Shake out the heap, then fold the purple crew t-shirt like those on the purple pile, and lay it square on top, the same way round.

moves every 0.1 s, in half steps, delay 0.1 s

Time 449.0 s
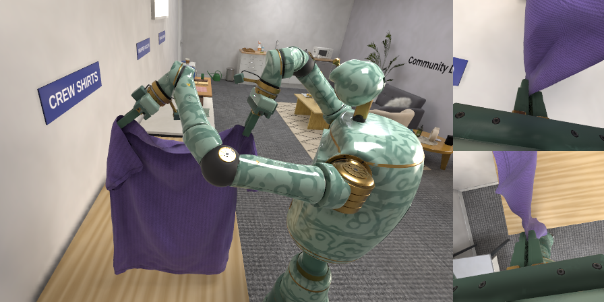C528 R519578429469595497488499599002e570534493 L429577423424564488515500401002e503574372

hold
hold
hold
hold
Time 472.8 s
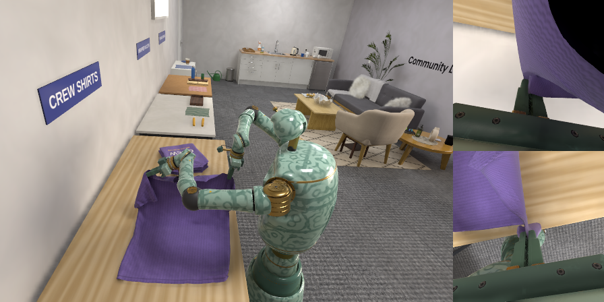C528 R519687529483598499492500600002e548623599 L419685523413549500500499400002e483661452

R498536541501502502500 L498536541500504500500
R499530533 L500528534
R500516520 L500516520
hold
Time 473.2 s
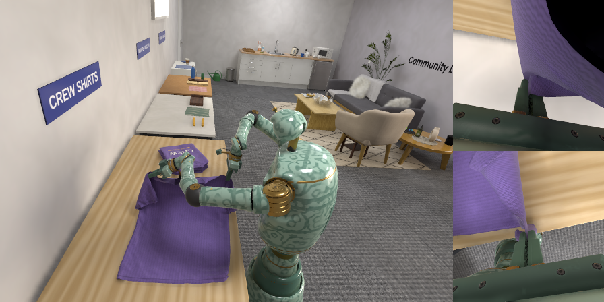C528 R518695539482598499493500600002e552630606 L418694532413550502498499400002e485664461

hold
hold
hold
R501500502
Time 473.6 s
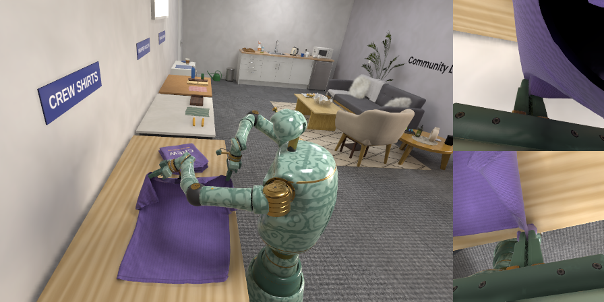C528 R518696540482598499493499600002e552631607 L418695533413550502498500400002e485664462

L501498502
R501498502
L501498502
hold
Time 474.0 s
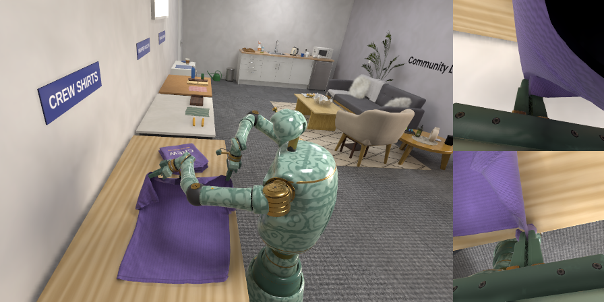C528 R518696540482598499493499600002e553631607 L418695533413550502498500400002e486664462

hold
hold
hold
hold
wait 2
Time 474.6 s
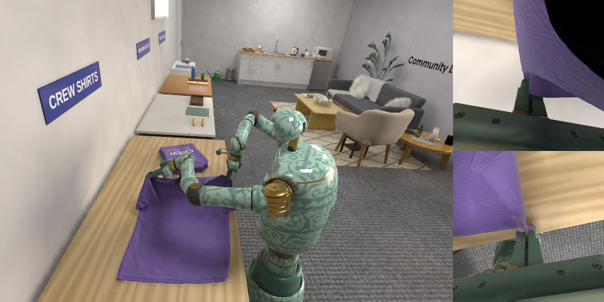C528 R518696540482598499493499600002e553631607 L418695533413550502498500400002e486664462

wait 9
R502500499 L502498499
R502500496 L502498496 B501498500
R501498492 L501498492 B502496500
R502498489 L502500489 B503495500
R501500484 L501500484 B503493500
R502500479 L501500477 B504492500
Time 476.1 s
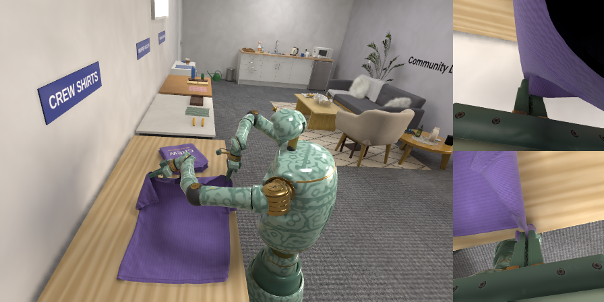C528 R518696540482598499493499600002e551631607 L418695533413550502498500400002e485665462

R504498478 L504498478 B505490500
R502498476 L502498476e496494474 B506489500
R502500472 L503500473 B506487500
R503500470 L502500469 B506487500
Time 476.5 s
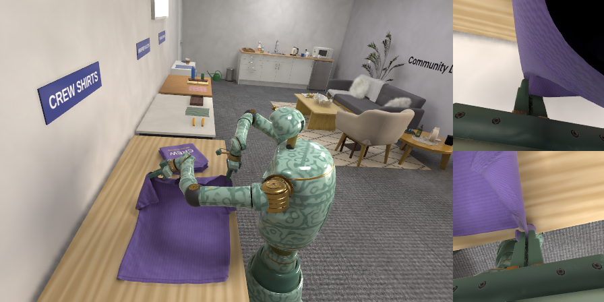C528 R518696540482598499493499600002e548629608 L418695533413550502498500400002e484665461

R507500468 L503500466 B506486500
R504498468 L501498467 B507485500
R503498466 L501498467 B508485500
R504498468 L504500468 B508485500
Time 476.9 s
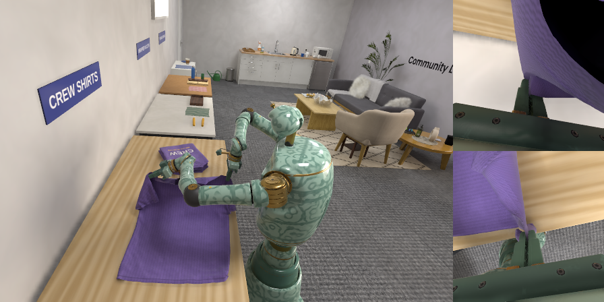C528 R518696540482598499493499600002e544628609 L418695533413550502498500400002e483665461

R504500468e483500473 L504500468 B507486500
R504500468e483504473 L504498468 B506486500
R502498469 L502498469 B506487500
R502498472 L502498472 B506487500
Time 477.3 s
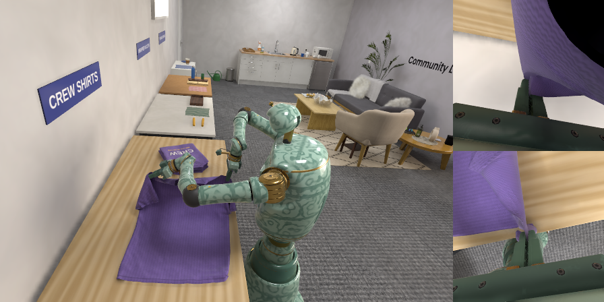C528 R518696539482598499493500600002e540628609 L418695533413550502498500400002e482665461

R502498476 L501500474 B506488500
R504500478 L502500476 B505489500
R503500480 L503498480502500499500 B505491500
R503498483 L502498482 B504493500
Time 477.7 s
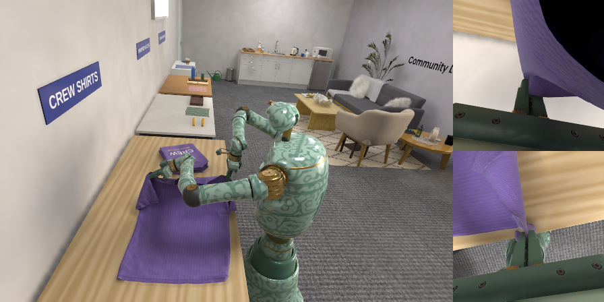C528 R518696540482598499493500600002e537627610 L418695533413550502498500400002e482665461

R501498487 L501500487 B503495500
R501500492 L501500492 B502496500
R504500495502500499500
L500498497
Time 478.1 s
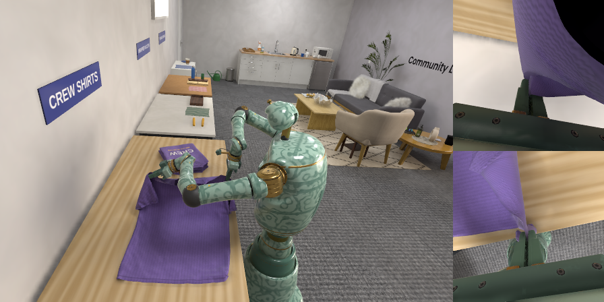C528 R518696540482598499493500600002e536626610 L418695533413550502498500400002e482665461

hold
hold
L501498502
hold
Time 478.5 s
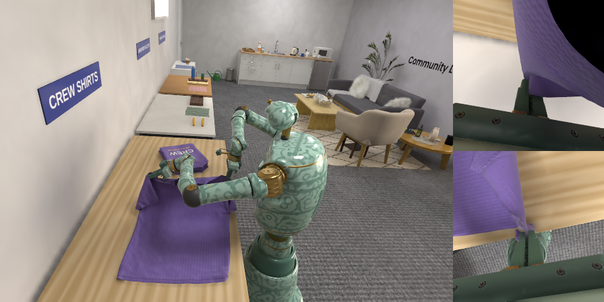C528 R518696540483598500493499600002e536626610 L418695533413550502498500400002e482665461

hold
hold
hold
hold
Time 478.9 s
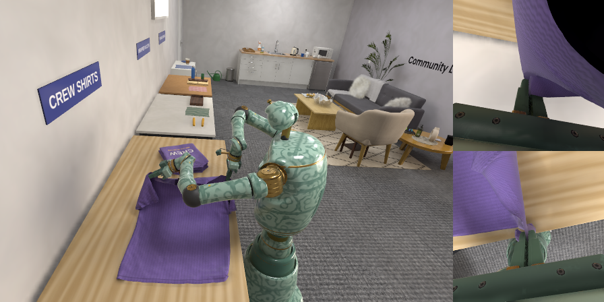C528 R518696540483598500493499600002e536626610 L418695533413550502498500400002e482665461

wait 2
R502496499
Re500500500 L502496499e497506500
Re498504501 Le494510499
Re498506501 Le492514499
Re498504501 Le490518500
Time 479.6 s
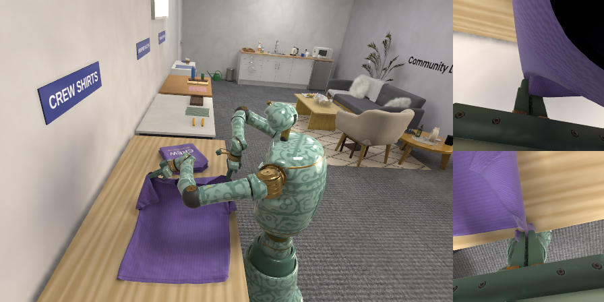C528 R518696540483598500493499600002e535627610 L418695533414550502498500400002e481666461

Re498506501 Le489522498
Re500508503 Le487524499
Re498510501 L501496502e486526501
R501498502e498512501 Le484526502
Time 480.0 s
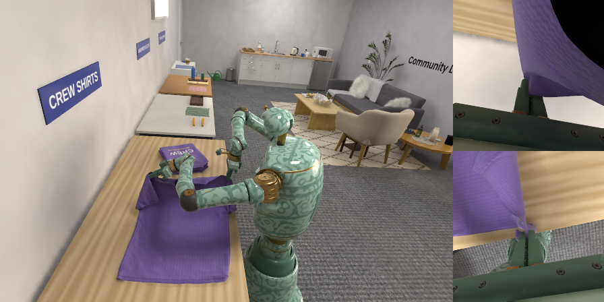C528 R518696540483598499493499600002e535628610 L418695533414550502498500400002e479671460

Re498514501 Le484528502
Re498514501 Le484528502
Re498512501 Le484528502
R502500499e500512500 Le484528502
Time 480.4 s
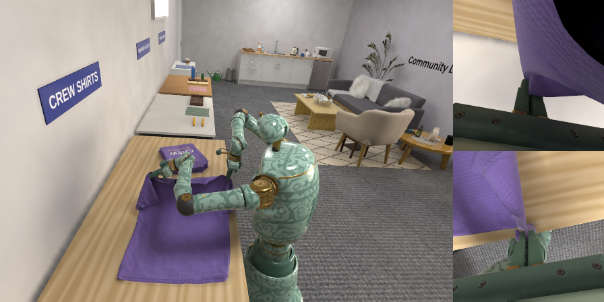C528 R518695540483598499493499600002e535631611 L418694533414550502498501400002e476677460

Re500514500 Le482528503
Re498516501 Le484528504
R500500500e498514501 L500500500e485526503
Re500512500 Le488520504
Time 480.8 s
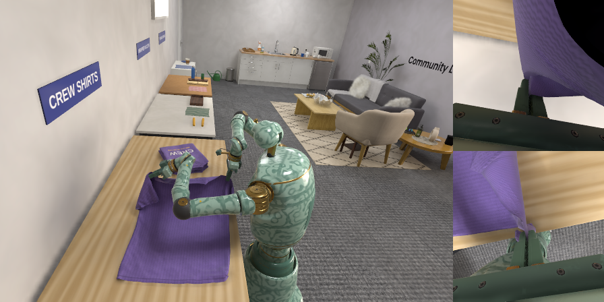C528 R518696540483598499493499600002e535634611 L418694533414550502498501400002e472683461

Re500510500 Le488518504
R501500502 L502500499
Re500506500 Le494510502
hold
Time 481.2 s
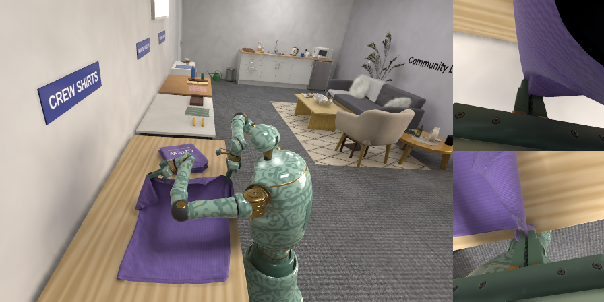C528 R518695540483598499493500600002e535636611 L418695533413550502498501400002e470687462

R502502499
hold
hold
hold
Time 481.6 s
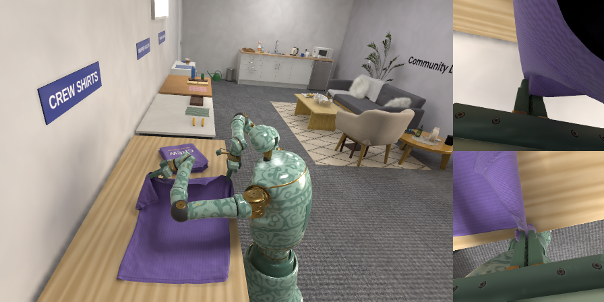C528 R518696540483598499493499600002e535637611 L418695533413550502498501400002e469687462

hold
hold
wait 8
R501510512499500498500 L499510513499500498500
R500524524495500496500 L499522526498500497500
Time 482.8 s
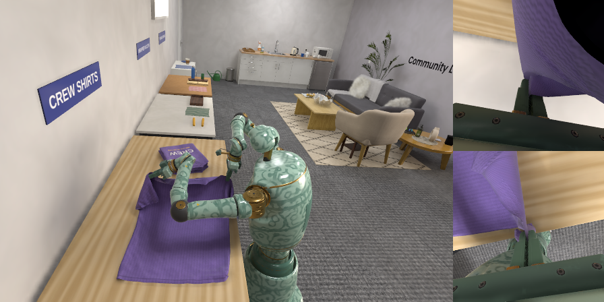C528 R518696540483598499493500600002e535637611 L418695533414550502498501400002e470687462

R497534534492500496500 L499534536498500497500
R498538538489500495500 L501538539498500497500
R499542540489500495500 L500542542496500495500
R500546544489498495500e506570567 L498546546496500495500e499508526
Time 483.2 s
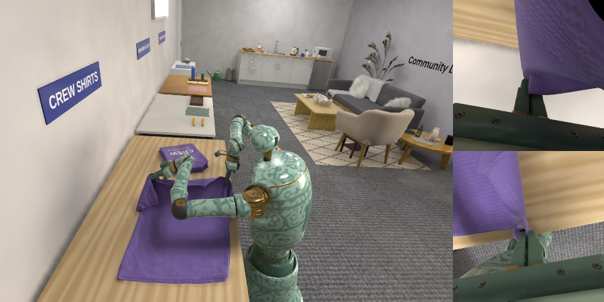C528 R517702546485599494493505600002e534644621 L418701539415552501498499400002e469690468

R499552550488498494500 L497550551496500495500e502516550
R497554551485500493500 L497552554495500494500
R497556554485500493500 L499554557495500494500
R498556556485500493500 L499556557495502494500
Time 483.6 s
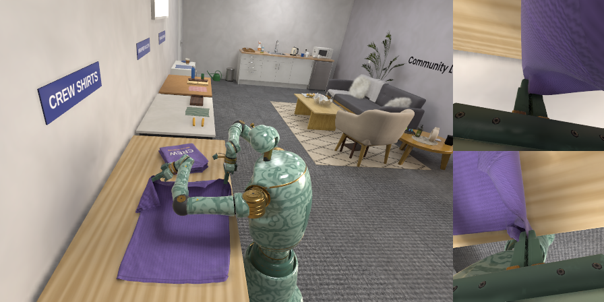C528 R517714556490598485493515599002e537660635 L417712550417556499499496400002e469693479

R496556557485500493500 L498556558496500495500
R496556557485498493500 L498556558496500495500
R497556554486498495500 L499556557497500492500
R496554552486500495500 L499552553497500492500
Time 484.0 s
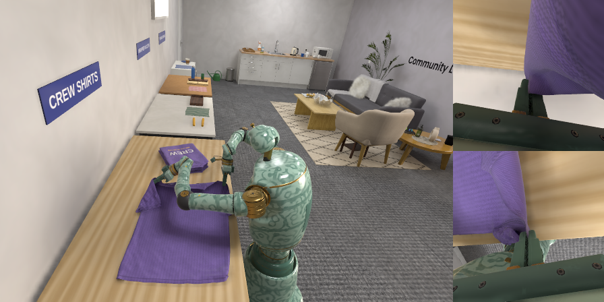C528 R516726569495596474493526596002e548677649 L417725563420560497499492400002e472697493

R496550550488500494500 L499550550496502495500
R497548547488500494500 L498546548496502495500
R496544542489500495500 L498542546496500495500
R496540540489500495500 L499538543499500496500
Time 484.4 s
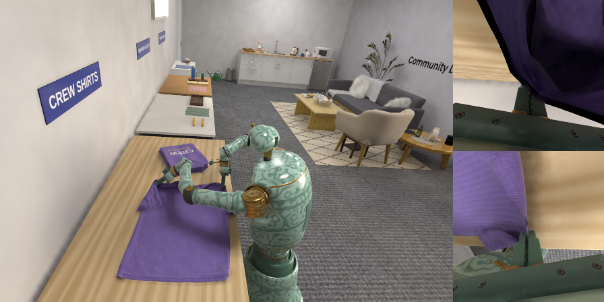C528 R516738580500594465494535594002e560689656 L416736573423564495498489401002e477699506

R497532534490500497500 L500532534499500496500
R499526526493500497500 L500526527
R499514516 L500514517499502498500
hold
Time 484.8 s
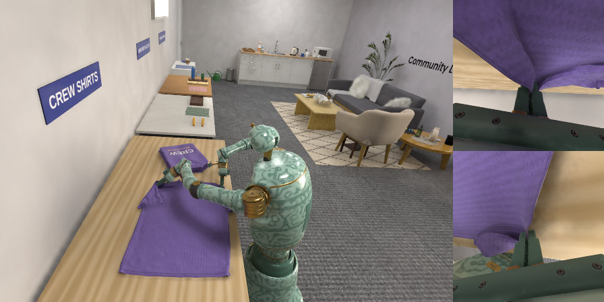C528 R515745587502591459494541591002e567694658 L416744581425566493498488401002e484699518

hold
hold
R502500499
hold
hold
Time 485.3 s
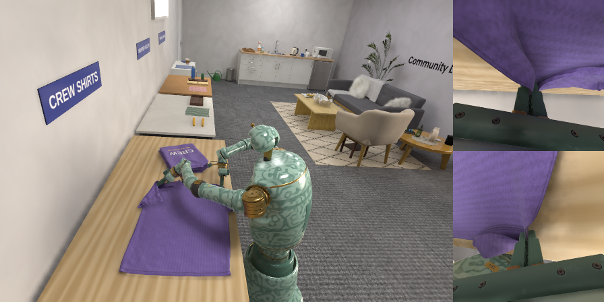C528 R515746588503591459495541591002e568694658 L416744582426567494497488401002e485699519

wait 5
R502500499498500501511 L502500499500498500511
hold
hold
R500498500 L500498500
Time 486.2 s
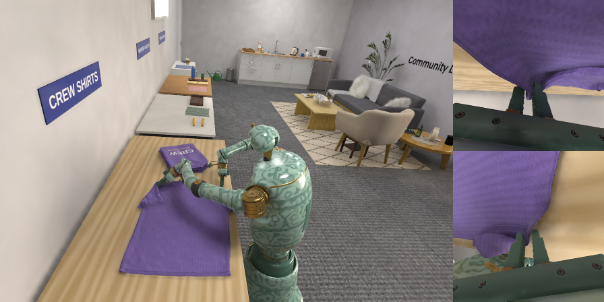C528 R515746588502591458494542591013e568695658 L416745582426567493498488401013e485699519

R500498500502500499514 L500498500500502500514
hold
hold
hold
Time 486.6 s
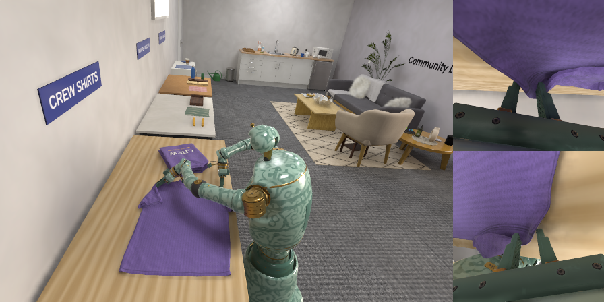C528 R515746588503591459495541591027e568694658 L416744582426567494497488401027e485699519

R501488504 L501488502
R499468513 L500466507
R500450520500498500504 L501448514500500500504
R501444522 L502444516
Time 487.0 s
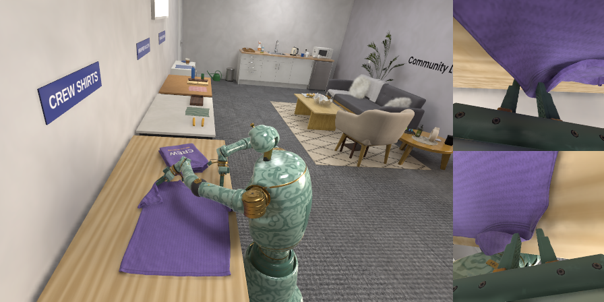C528 R515742590503591459494541591030e568693659 L416740583426567494497488401030e485698520

R499444523 L501442514
R499446523 L501442514
R500454520 L502452503502496499500
R500468517501500502500 L509470481505492496500
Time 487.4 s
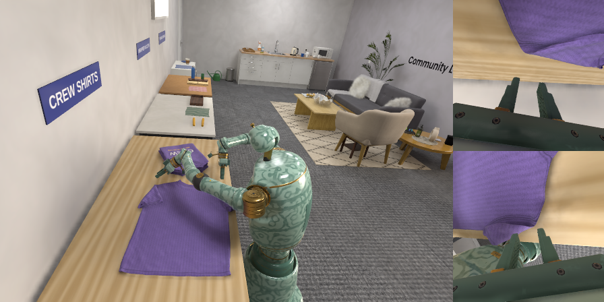C528 R515730595503591458494542591031e571686660 L416728586426567494498488401031e486691523

R499480516504498502504 L511482457505488494504e463500452
R498484514507498503500 L514486443507486493500e459504443
R497482517508498504504 L516484437507484490500
R498480521506498505500 L520480432509480489500
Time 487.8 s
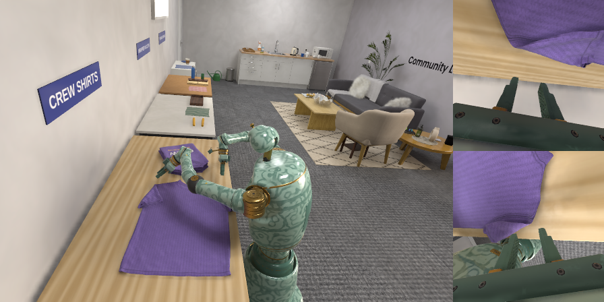C528 R514726598502592461492539592037e572683661 L418724578430571490506492400035e481691516

R498478521506498505500 L521480426511478487503
R496476522508498504500 L522480420512478486500
R496474525508496504503 L522478415511476485500
R497474527509496506500 L525478411511474485500
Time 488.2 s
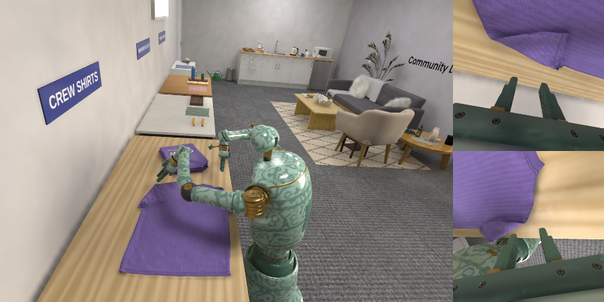C528 R514721603499594466490534594040e573680661 L422720562438578487520499402038e474693503

R497472527509498506500 L526476410513474483504e477478423
R497470527511498505500 L525474405513474483500e475442407
R495470528511496505504 L528472399513472481500e481424398
R497472530509496506500 L531474399513470481500
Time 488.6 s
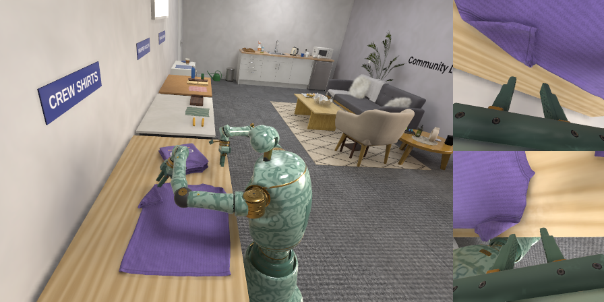C528 R513715609496596473486527595044e575677662 L427714543450585484538505408042e469688486

R495470531509496506500 L532474401513470481503
R497470530510496507500 L530472402513470481500
R495468528510496507504 L529472400515470479500
R497470530511498505500 L530472402515470479500
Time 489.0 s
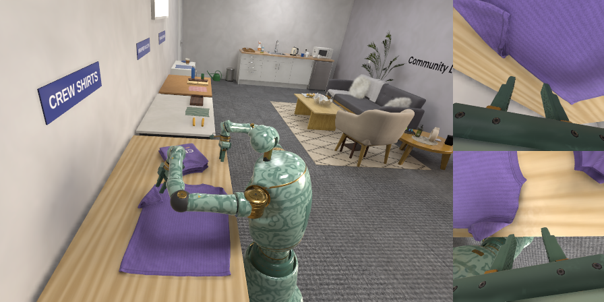C528 R512709616492597479482519596048e576674662 L433708523465592485557508418045e469677465

R497470530511498505500 L530472405513472481504
R495472528509496506500 L529472407512472482500
R495472528509496506504 L529474410512474482500
R496472525509498506500 L526476417513476483500
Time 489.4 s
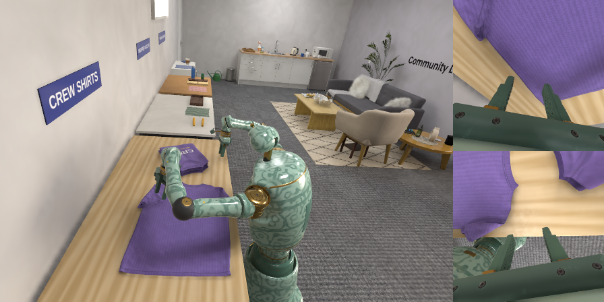C528 R511703622489598485479512597052e578671662 L438702503479597488573507432049e474670447

R496474522509498506500 L526478422513476483503
R496476522508498504500 L523478426511476485500e540482439
R498478521508498504500 L521478433509480486500e537484449
R498480521507498503500 L520480439509482489500e534488455
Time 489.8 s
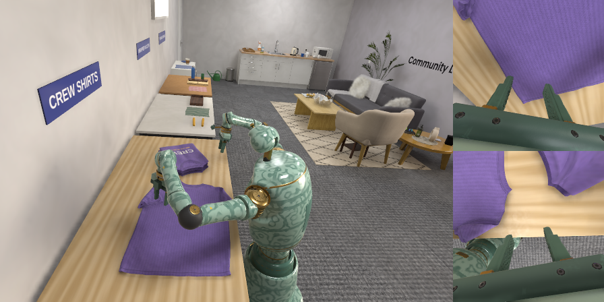C528 R510698627486599491478506597052e578668661 L443698487491599494583504445052e482667432

R498482518505498504503e502490499 L517482446507484490500e532490462
R499484516505498504500e500498500 L515484449506486491500e528494467
R498490511504498502500 L510488463504488492503e521498478
R499492506 L507492483502494496500e510496490
